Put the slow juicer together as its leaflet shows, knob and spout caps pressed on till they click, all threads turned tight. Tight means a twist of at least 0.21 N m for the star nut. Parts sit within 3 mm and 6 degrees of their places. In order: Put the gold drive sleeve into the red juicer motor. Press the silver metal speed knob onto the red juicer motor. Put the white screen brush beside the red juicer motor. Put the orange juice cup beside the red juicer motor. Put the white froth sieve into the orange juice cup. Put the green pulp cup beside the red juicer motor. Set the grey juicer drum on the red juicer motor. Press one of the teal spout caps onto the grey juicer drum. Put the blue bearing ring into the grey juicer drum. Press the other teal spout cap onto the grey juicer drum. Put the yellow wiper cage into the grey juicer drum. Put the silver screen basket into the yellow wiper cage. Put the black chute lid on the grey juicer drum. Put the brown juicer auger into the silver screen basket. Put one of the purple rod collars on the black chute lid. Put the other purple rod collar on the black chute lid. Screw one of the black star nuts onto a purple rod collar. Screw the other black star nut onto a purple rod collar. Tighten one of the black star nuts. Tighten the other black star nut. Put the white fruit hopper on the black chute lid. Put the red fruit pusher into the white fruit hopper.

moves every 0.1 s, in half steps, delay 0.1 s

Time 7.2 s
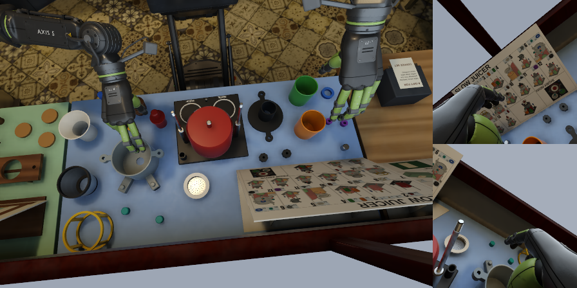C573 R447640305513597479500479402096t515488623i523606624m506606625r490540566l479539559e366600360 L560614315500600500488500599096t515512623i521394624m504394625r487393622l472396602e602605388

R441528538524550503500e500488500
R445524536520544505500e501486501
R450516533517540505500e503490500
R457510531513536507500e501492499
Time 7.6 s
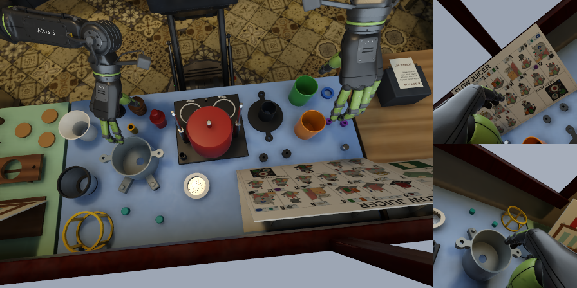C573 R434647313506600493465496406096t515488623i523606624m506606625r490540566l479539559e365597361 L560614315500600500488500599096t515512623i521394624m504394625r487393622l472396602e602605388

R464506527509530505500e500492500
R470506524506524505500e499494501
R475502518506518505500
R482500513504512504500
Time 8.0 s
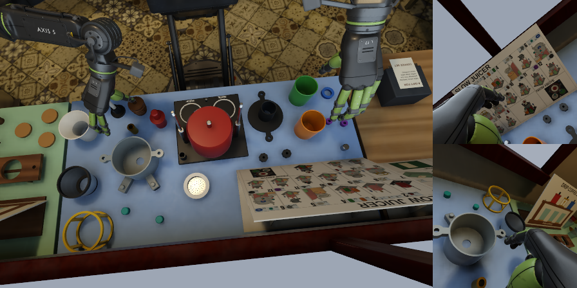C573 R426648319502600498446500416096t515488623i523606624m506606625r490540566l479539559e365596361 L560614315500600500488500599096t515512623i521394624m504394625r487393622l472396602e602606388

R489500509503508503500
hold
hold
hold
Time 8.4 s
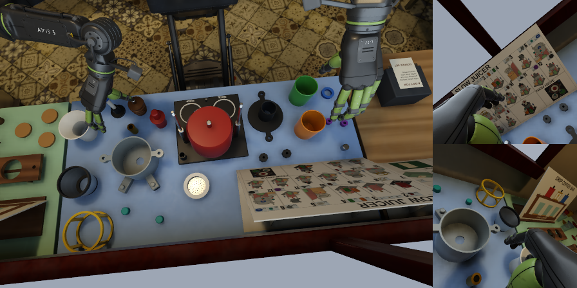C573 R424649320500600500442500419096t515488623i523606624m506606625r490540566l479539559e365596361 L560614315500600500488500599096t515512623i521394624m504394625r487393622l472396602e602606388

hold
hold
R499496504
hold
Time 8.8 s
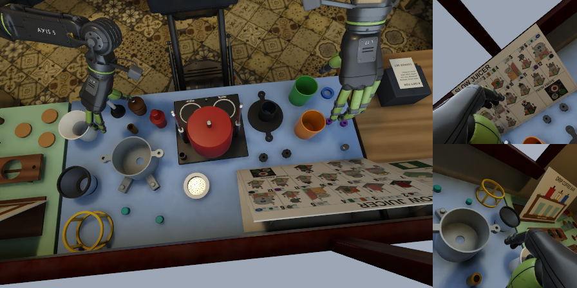C573 R424649320500600500442500419096t515488623i523606624m506606625r490540566l479539559e365596361 L560614315500600500488500599096t515512623i521394624m504394625r487393622l472396602e602606388

hold
hold
hold
Li501500500r500511501l500502501
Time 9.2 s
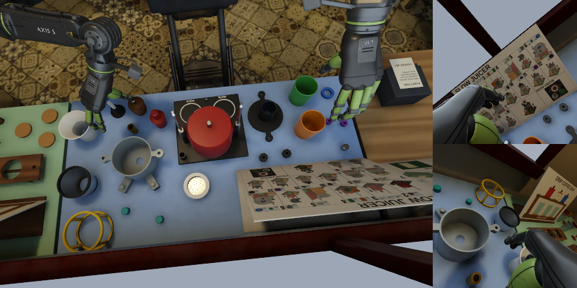C573 R424648320500600500442500419096t515488623i523606624m506606625r490540566l479539559e364596361 L560614315500600500488500599096t515512623i521394624m504394625r487393622l472396602e602606388

Li502500500m501500500r500542494l502524507
Lm502500500r502564467l506554496
Li502500500r503553448l507562468
Lr502525452l504540454
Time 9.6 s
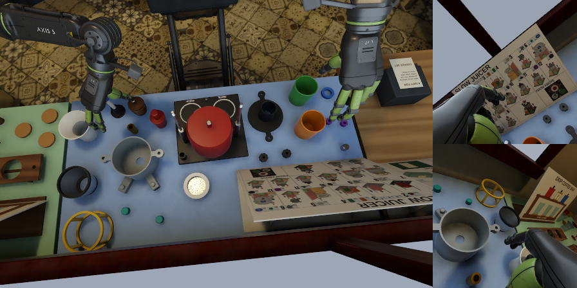C573 R424648320500600500442500419096t515488623i523606624m506606625r490540566l479539559e364596361 L560614315500600500488500599096t515512623i523395624m505394625r488448605l476435606e602606388

Ll502514464
hold
Rt500501500i501499500m500498500 Lt500499500i500501500m500501500r500500497l501499493
R501510501t500512501i501485501m500488500 L507506501t500488501i500515501m500512500
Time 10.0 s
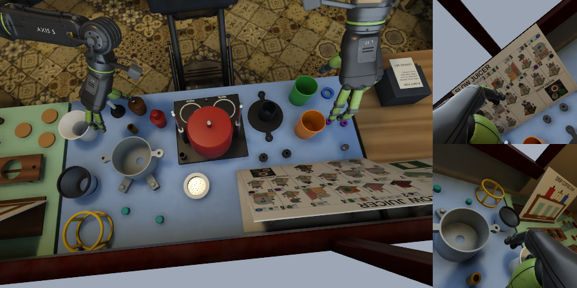C573 R424648320500600500442500419096t515488623i523606624m506606625r490540566l479539559e364596361 L560614315500600500488500599096t515512623i524395624m506394625r490460567l478462564e602606388

R503528500499500501500t500513501m500487500 L520520496500498500500
R504554498t500514501i500487500m500488500 L536540490500496500500t500485501i500513500m500512500
R504578498497500500500i500488500m500488500 L553560487500496500500t500487500i500511500m500512500
R501580501i500488500m500488500e505530494 L563570485500494500500t500486500i500512500m500512500
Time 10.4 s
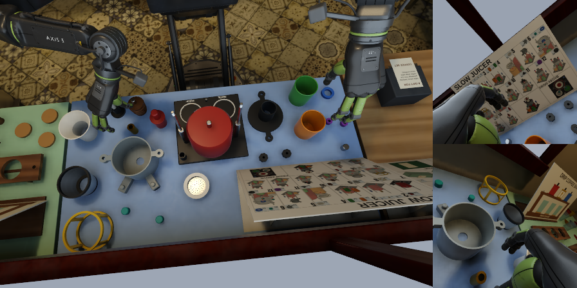C573 R425657320500600500442500419075t515501624i524590625m506593625r490540566l479539559e365599360 L566621313500600500486500599075t515498624i524410625m506407625r490460566l479461559e603608391

R500560503i500487500m500488500 L564572483499494499500t500487500i500512500m500512500
R500534503t500501498i500495500m500489500 L564574483499494499500t500488500i500511500m500512500
Rt500508499i500496500m500495500 L566574482497494500500i500505500m500510500
R499500501t500511500i500498500m500496500 L566576482499494501500t500498500i500504500m500505500
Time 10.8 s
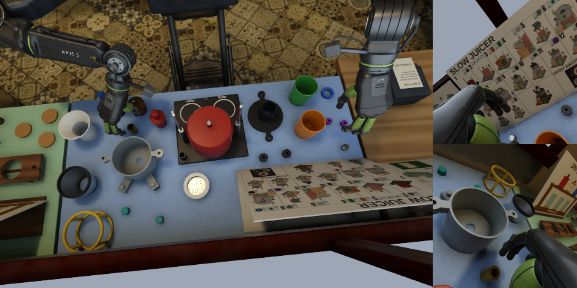C573 R425669320500600499442499419058t515505624i524577625m506578625r490540566l479539559e367604359 L580637309500600500482500598044t515483624i524425625m506422625r490460566l479461559e606613399

Rt500512500m500498500 L567574483500494500500t500498500m500503500
Rt500502500i500497500m500497500r500500499 L564574483499494499500t500498499i500504499m500502499e500512511
Rt500506499i499495499m500495499r500500498l500501498 L564574483499494499500t500501500i500501500m500501500e499512507
R499500501t500502500i500499500m500499500r500500499l500501500 L553576487t500494499i500503499m500504499r500500499
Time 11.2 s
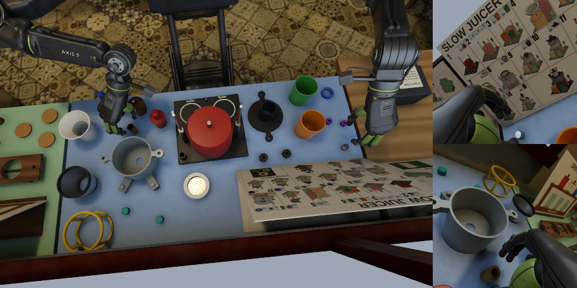C573 R425669320500600499442499419044t515515624i524574625m506575625r490540566l479539559e367604359 L595654305499600500478500598037t515479624i524428625m506427625r490460566l479461559e607617403

Rt500509499i499497499m500497499r500500499l500500499 L536584490499496499500t500500501i500498500m501500500r500500501
Rt500501501i500503501m500502501r500500501l500500501 L520572494
L507556498i500498501r500500501
L500532503t500501500
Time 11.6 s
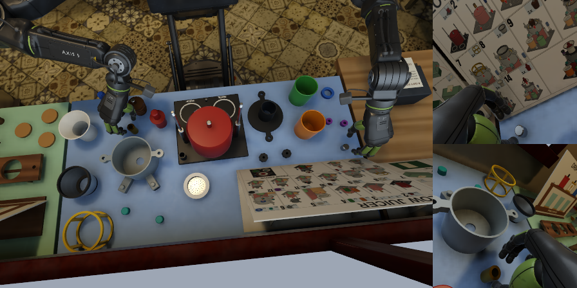C573 R425669320500600499442499419038t515521624i523573625m506573625r490540565l479539559e367604359 L602671302500600500476500597037t515479625i524427625m507428625r490460566l479461559e605621403

Rt500499500
hold
hold
L497498500
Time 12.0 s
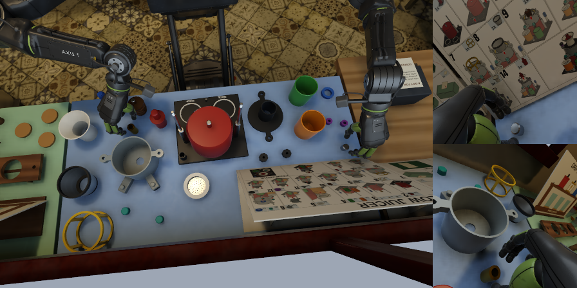C573 R425669320500600499442499419041t515519625i523575626m506574626r490540566l478539559e367604359 L602674303500600499476501597037t515479625i524427626m507427625r490460566l479461559e605623403

hold
R499502501t500506500i500494500m500494500 L499502501t500494500i500506500m500504501
R499518501 L500514500
R499534501i500494500 L500528500i500506500m500505500
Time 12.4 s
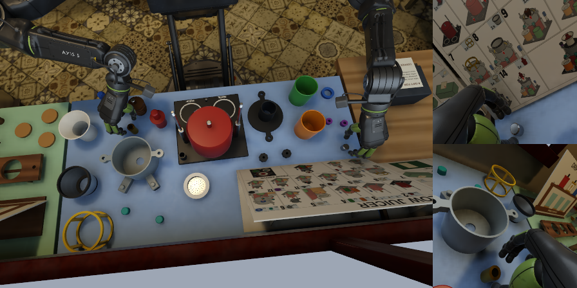C573 R425670320500600499442499419036t515521625i523572626m506572626r490540566l478539559e367604359 L602675303500600499476501597033t515477625i524430626m507429625r490460566l479461559e605623403

R499534501t500505500i500493500m500494500 L497532500t500495500i500506500m500506500
R499526501t500505500i500494500m500494500 L499522501500500500500t500495500i500506500m500506500
R499514501t500505500i500493500m500494500 L499510501i500506500m500505500
Rt500505500i500493500m500494500 Lt500495500i500506500m500506500
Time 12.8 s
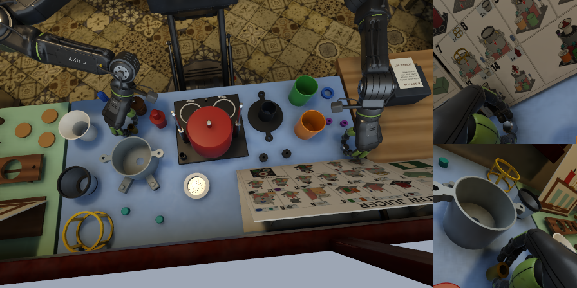C573 R425677320500600499442499419022t515527625i523564626m506564626r490540566l478539559e368607358 L602681302500600500476500597019t515471625i524437626m507436626r490460566l479461559e604625403

Rt499500500i500493500m500494500 Lt500495500i500506500m500506500
Rt500504499i500497499m500498499 Lt500498499i500502499m500501499
Rt501512496i499495497m500496497r500500498l501500499 Lt501492497i499504498m499503498r500500498l500500499
Rt502520494i499494497m500495496r500500497l501500497 Lt501485494i498506497m499505496r500500497l500500497
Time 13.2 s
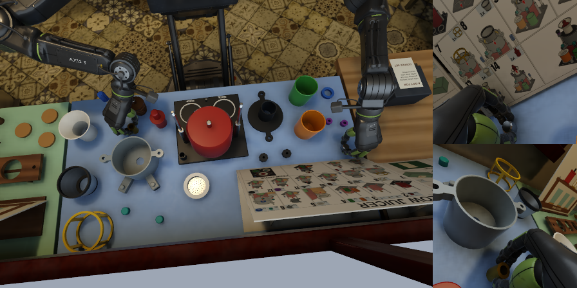C573 R425677320500600499442499419019t515527625i524560626m506561626r490540566l478539559e368608358 L602681302500600499476500597016t515470625i524441626m507438626r490460566l479461559e604625402

Rt502519494i498492497m500493497 Lt502482494i498508497m499508497
Ri498491497m500492497r500500497 Lr500500497
Rm500491497r500500497l500500498 Li499509497m500508497r500500497l501499498
Rl500500498 Ll501499498
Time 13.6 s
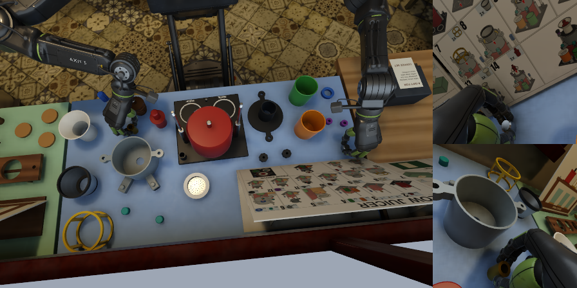C573 R425677320500600499442499419017t515530624i524561626m506562625r490540562l479540556e368608358 L602681302500600500476500597013t515468624i524441625m506439625r490460563l478461556e604625402

Rr500500497l500501498 Lr500500497l501499498
hold
Rr500501497l500501498 L500496503i498508497r500499497l500500498
L500494503
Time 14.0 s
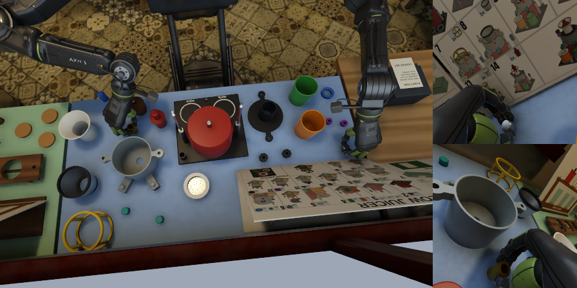C573 R425677320500600499442499419017t515530624i524561626m507562626r490540559l479540554e368608358 L602681302500600500476500597013t515468624i524441625m506439625r490460560l479459554e604625402

hold
Rm499491496r500501498l500501498 Lr500499498l500499498
hold
hold
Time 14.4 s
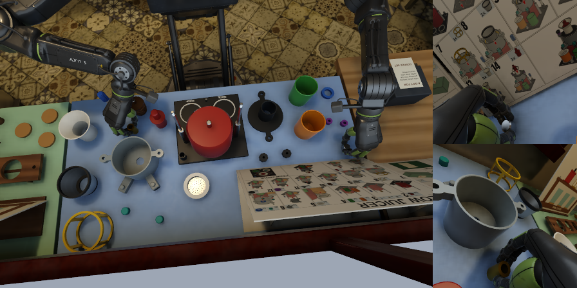C573 R425677320500600499442499419017t515530624i524561626m506562625r490541557l478541552e368608358 L602681302500600500476500597013t515468624i524441625m506439625r490459557l478459552e604625403

R499490501r499502499 Lr500499499
R499478501
R507456507500496500500
R519436515500490500500
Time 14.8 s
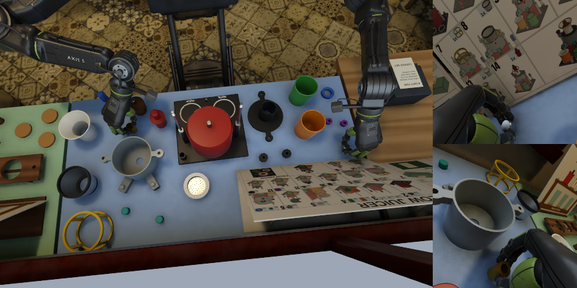C573 R426674320500600499442499419016t515530624i524561626m506562625r490543556l478542551e367607358 L602681302500600499476500597013t515468624i524441625m506439625r490458556l478458551e604625403

R535422527500484500500e507464490
R550420538500476500500
R561422543500472500500
R564426543500472500500
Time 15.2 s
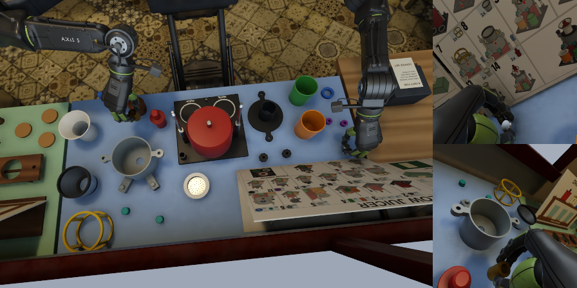C573 R434658326500600498454499411016t515530624i524561625m506562625r490543556l478542551e369600357 L602680302500600499476500597013t515468624i524441625m506439625r490458556l478458551e604625403

R569428534499470501500
R576432518499470501500e554454463
R582438505500472500500e561452464
R588442497500472500500
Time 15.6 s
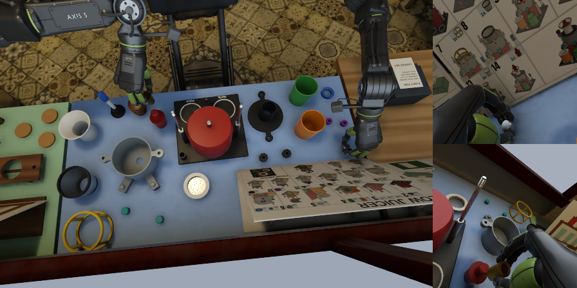C573 R450643332500600497475497403016t515530624i524561625m506561625r490543556l478542551e379592349 L602681302500600500476500597013t515468624i524441625m506439625r490458556l478458551e604625403

R590444491500470500500
R592444489499470499500
R587452482499472499500
R582462470499472499500
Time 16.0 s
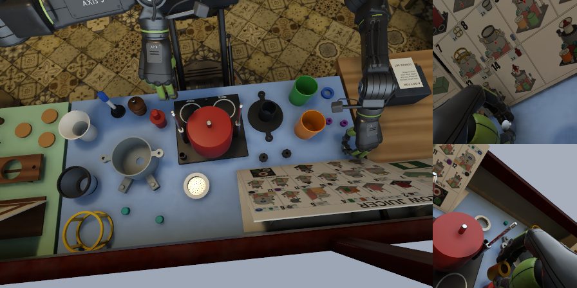C573 R471631330500600497497497400016t515530624i524561625m506561625r490543556l478542551e393584342 L603681302500600500476500597013t515468624i524441625m506439625r490458556l478458551e604625403

R576482453499472499500e543496486
R571500435499470499500e536508487
R558518434499474499500e531520487
R543536447499482499500
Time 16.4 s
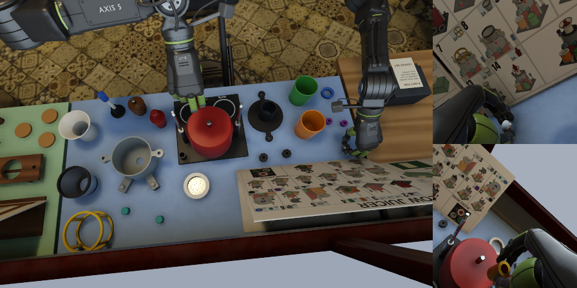C573 R488629318500600497518497402016t515530624i524561625m506562625r490543556l478542551e404583339 L603681302500600500476500597013t515468624i524441625m506439625r490458556l478458551e604625403

R524540468499490499500
R508536488 L497496503
R497524500499498499500
hold
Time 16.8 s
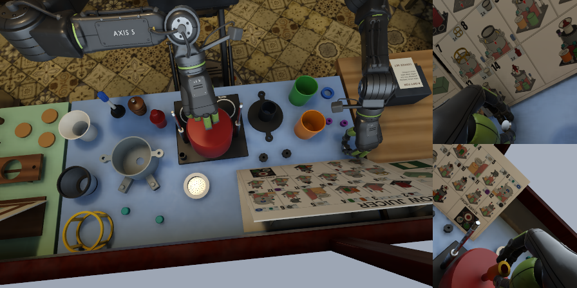C573 R493636312500600497525497403016t515530624i524561625m506561625r490543556l478542551e408588337 L602681302500600499476500597013t515468624i524441625m506439625r490458556l478458551e604625403

R496500502499500499500
R497498500
hold
R497502500
